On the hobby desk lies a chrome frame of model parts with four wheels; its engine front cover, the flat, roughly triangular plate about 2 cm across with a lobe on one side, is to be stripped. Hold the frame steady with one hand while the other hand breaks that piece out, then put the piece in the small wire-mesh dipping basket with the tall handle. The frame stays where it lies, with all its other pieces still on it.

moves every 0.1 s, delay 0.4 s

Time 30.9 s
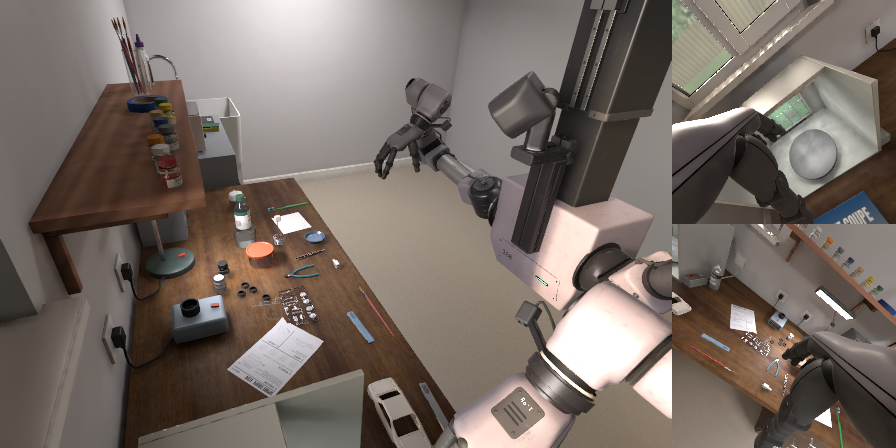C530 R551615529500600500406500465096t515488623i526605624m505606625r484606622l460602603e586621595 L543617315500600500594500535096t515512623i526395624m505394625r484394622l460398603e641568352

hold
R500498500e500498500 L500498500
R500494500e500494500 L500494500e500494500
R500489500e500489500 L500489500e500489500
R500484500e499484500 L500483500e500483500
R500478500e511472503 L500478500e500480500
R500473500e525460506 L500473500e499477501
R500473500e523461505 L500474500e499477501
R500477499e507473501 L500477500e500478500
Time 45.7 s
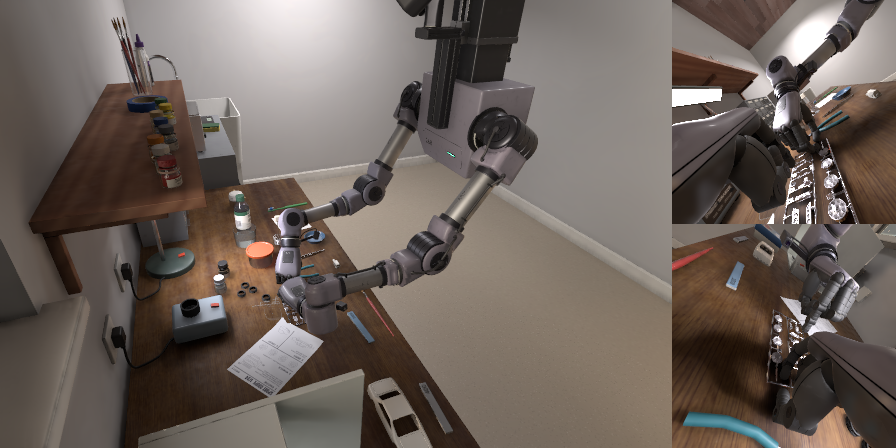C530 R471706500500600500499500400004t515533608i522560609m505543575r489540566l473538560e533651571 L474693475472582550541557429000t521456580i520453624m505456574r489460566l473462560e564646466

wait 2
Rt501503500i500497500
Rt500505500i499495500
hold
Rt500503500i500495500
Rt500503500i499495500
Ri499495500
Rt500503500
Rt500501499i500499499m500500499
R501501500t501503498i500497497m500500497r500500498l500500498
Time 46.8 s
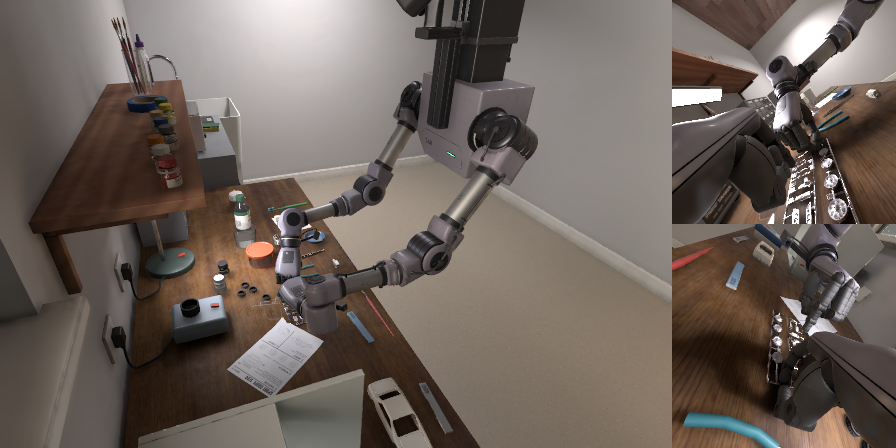C530 R471706500500600500499500400000t515538608i521553609m505543575r489540566l473538560e533651571 L474693475472582550541557429000t521456580i520453624m505456574r489460566l473462560e564646466

Rr500500497
Rt501504498i500496498m500500497r500500497l500500497
Rm500500497r500500497
Rm500500497l500500498
R500501500m500500497r500501498l500501498
hold
L501503500
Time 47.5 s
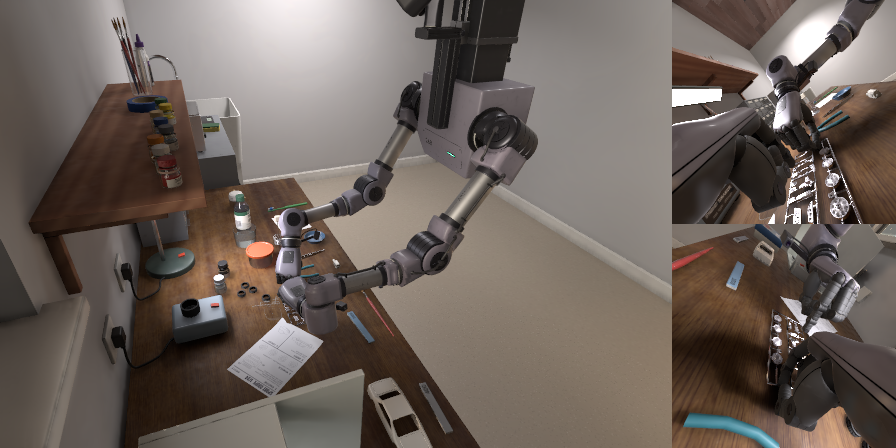C530 R472706500500600500498500400000t515539608i521551609m505543571r489540563l473538557e533651571 L474693475472582550541557429000t521456580i520453624m505456574r489460566l473462560e564646466

L501509501500499500500
L500514502
L499515503
L498512502
L500509501
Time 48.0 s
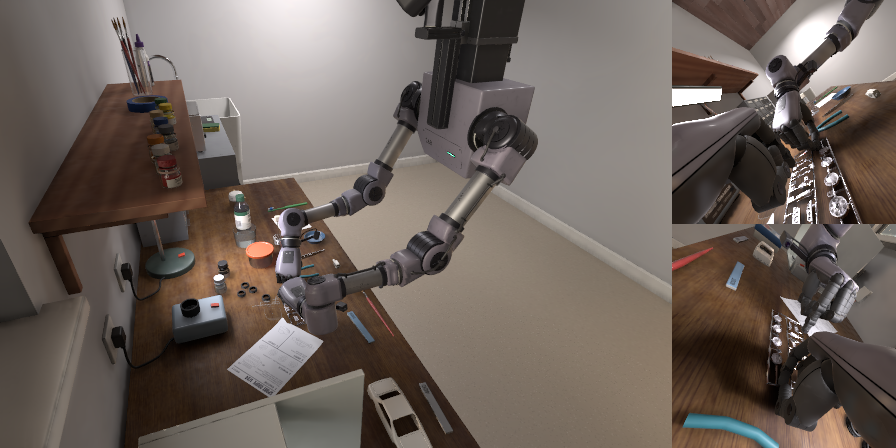C530 R472706500500600500499500400000t515539607i521550609m505543567r489541561l473539554e533651570 L474694475472582550541557429000t521456580i520453624m505456574r489460566l473462560e564646466

L500507500
L501506500
L500505500
L500505500
L500505500
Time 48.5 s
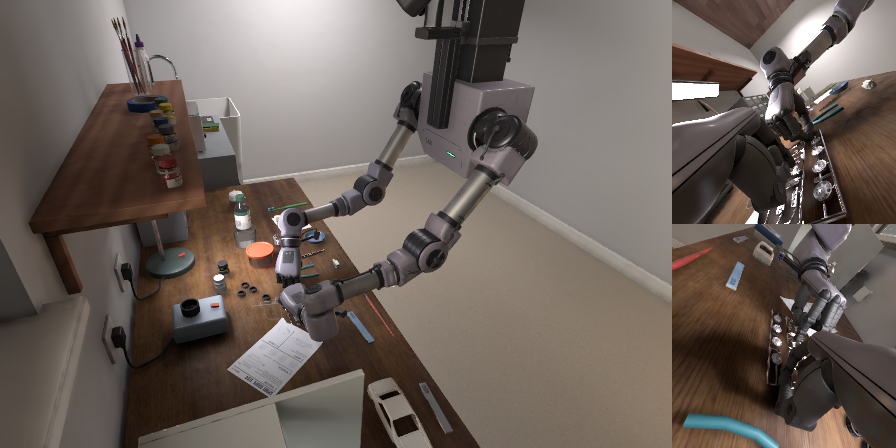C530 R472706500500600500499500400000t515539607i521550609m505543567r489541561l473539554e533651570 L473700476471582550542558430000t521456580i520453624m505456574r489460566l473462560e561644466

L501506500
L501507501
L501507501i500502499
L502508501
hold
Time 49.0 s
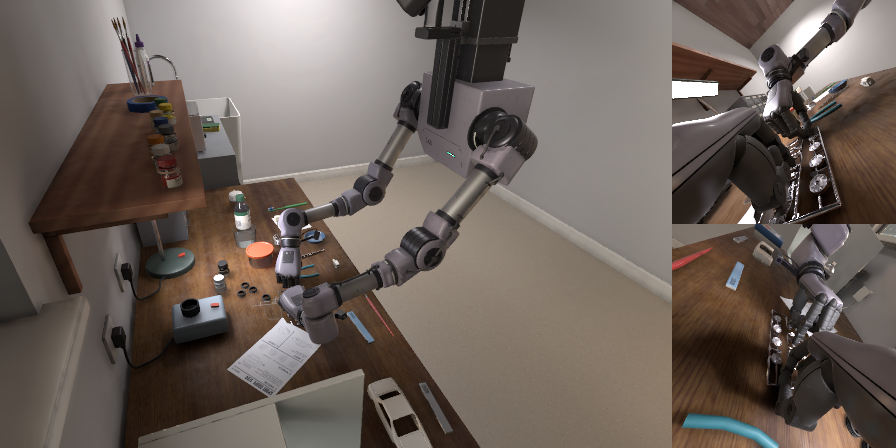C530 R472706500500600500499500400000t515539607i521550609m505543567r489541561l473539554e533651570 L473701476471582550541558430000t521456580i520452625m505456574r489460566l473462560e559643466

hold
L502506502i500504499
Li500505499
hold
Li500505498
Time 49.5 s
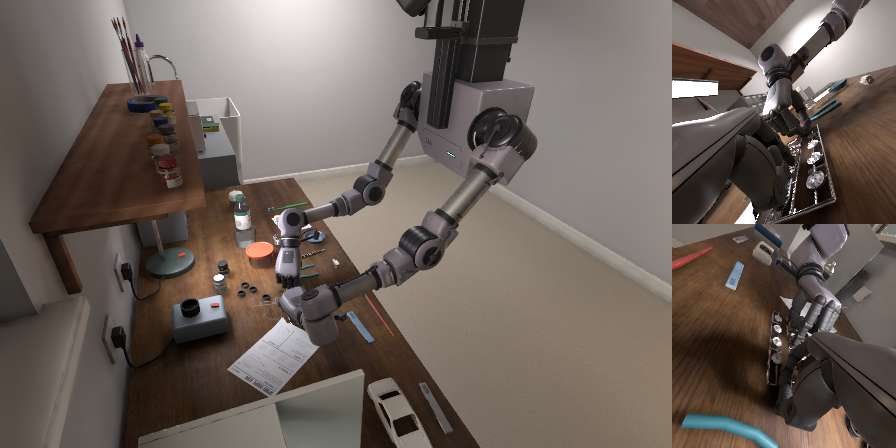C530 R471706500500600500498500400000t515539607i521550609m505543567r489541561l473539554e533651571 L473702476471582550541558430000t521456580i521450625m505456574r489460566l473462560e558642465

L503503501i500505498
L503497501i500506498
L502490501496500497500i500503499
L501483500489500493500i500505498
L500480499483500490500i500501499
L500484499480499488500
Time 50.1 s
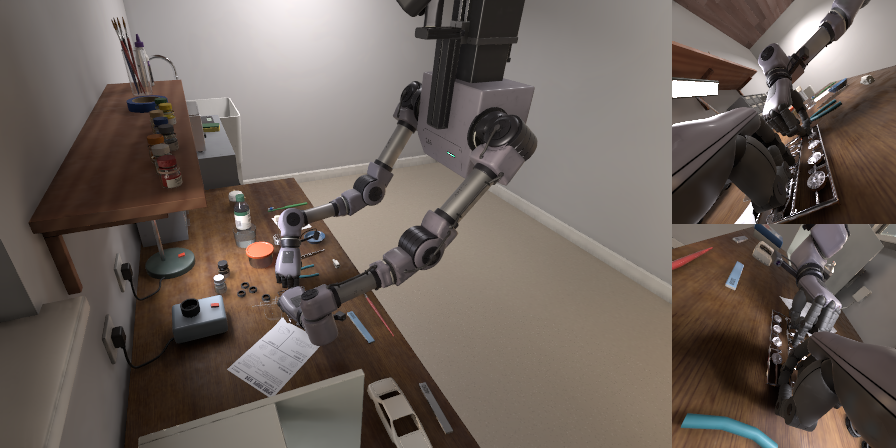C530 R471706500500600500498500400000t515539607i521550609m505543567r489541561l473539554e533651570 L473702476471582550541558430000t521456580i521451625m505456574r489460566l473462560e558642465

L500488498479499488500t500499500
L500490498479499487500
L500490498480499488500
L500491499483500490500i500498501
L500494499488500493500
